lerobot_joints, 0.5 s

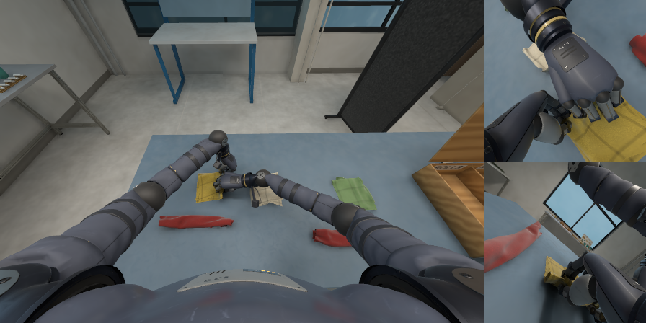R joints 34 17 -69 71 111 -32 -88, 452 101 27, 9 48 -87, 2 87 49, 1, tips 16 41 123, 21 56 125, 5 57 125, -13 53 122, -28 54 109. L joints 43 10 -51 62 -135 84 125, 541 98 35, -1 49 -87, 2 87 49, 0, tips 17 -43 122, 21 -58 125, 4 -57 124, -12 -54 122, -28 -56 110. Torso joints 834. Base. Head 0 54. Camera 123 0 715, 58 0 -81, 0 -100 0
{"right_j1.pos": 33.5, "right_j2.pos": 17.3, "right_j3.pos": -68.7, "right_j4.pos": 71.1, "right_j5.pos": 110.8, "right_j6.pos": -32.3, "right_j7.pos": -88.0, "right_grip.pos": 1, "right_thumb_x.pos": 16.0, "right_thumb_y.pos": 40.7, "right_thumb_z.pos": 123.0, "right_index_x.pos": 21.3, "right_index_y.pos": 56.3, "right_index_z.pos": 125.0, "right_middle_x.pos": 4.5, "right_middle_y.pos": 56.9, "right_middle_z.pos": 125.0, "right_ring_x.pos": -12.7, "right_ring_y.pos": 52.6, "right_ring_z.pos": 122.1, "right_little_x.pos": -27.9, "right_little_y.pos": 53.8, "right_little_z.pos": 109.3, "left_j1.pos": 43.3, "left_j2.pos": 10.1, "left_j3.pos": -51.1, "left_j4.pos": 62.1, "left_j5.pos": -135.3, "left_j6.pos": 84.0, "left_j7.pos": 125.5, "left_grip.pos": 0, "left_thumb_x.pos": 16.8, "left_thumb_y.pos": -43.2, "left_thumb_z.pos": 121.8, "left_index_x.pos": 20.8, "left_index_y.pos": -58.1, "left_index_z.pos": 125.1, "left_middle_x.pos": 3.6, "left_middle_y.pos": -56.8, "left_middle_z.pos": 123.8, "left_ring_x.pos": -12.5, "left_ring_y.pos": -54.3, "left_ring_z.pos": 121.9, "left_little_x.pos": -27.9, "left_little_y.pos": -56.3, "left_little_z.pos": 109.6, "t1.pos": 834.1, "forward.pos": 0.0, "left.pos": 0.0, "turn_left.pos": 0.0, "pan.pos": 0.0, "tilt.pos": 54.3}

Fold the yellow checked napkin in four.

{"right_j1.pos": 31.6, "right_j2.pos": 18.8, "right_j3.pos": -66.0, "right_j4.pos": 70.7, "right_j5.pos": 113.3, "right_j6.pos": -34.8, "right_j7.pos": -92.5, "right_grip.pos": 0, "right_thumb_x.pos": 16.0, "right_thumb_y.pos": 44.2, "right_thumb_z.pos": 121.8, "right_index_x.pos": 21.0, "right_index_y.pos": 52.9, "right_index_z.pos": 123.9, "right_middle_x.pos": 4.6, "right_middle_y.pos": 55.7, "right_middle_z.pos": 124.5, "right_ring_x.pos": -12.6, "right_ring_y.pos": 53.2, "right_ring_z.pos": 121.9, "right_little_x.pos": -27.8, "right_little_y.pos": 53.8, "right_little_z.pos": 109.3, "left_j1.pos": 45.1, "left_j2.pos": 8.0, "left_j3.pos": -54.8, "left_j4.pos": 58.9, "left_j5.pos": -134.1, "left_j6.pos": 81.9, "left_j7.pos": 127.2, "left_grip.pos": 0, "left_thumb_x.pos": 17.1, "left_thumb_y.pos": -52.1, "left_thumb_z.pos": 118.1, "left_index_x.pos": 20.8, "left_index_y.pos": -49.2, "left_index_z.pos": 122.1, "left_middle_x.pos": 3.8, "left_middle_y.pos": -54.9, "left_middle_z.pos": 123.0, "left_ring_x.pos": -12.5, "left_ring_y.pos": -53.5, "left_ring_z.pos": 121.9, "left_little_x.pos": -27.1, "left_little_y.pos": -55.5, "left_little_z.pos": 109.6, "t1.pos": 833.7, "forward.pos": 0.1, "left.pos": 0.0, "turn_left.pos": 0.0, "pan.pos": -0.1, "tilt.pos": 54.3}
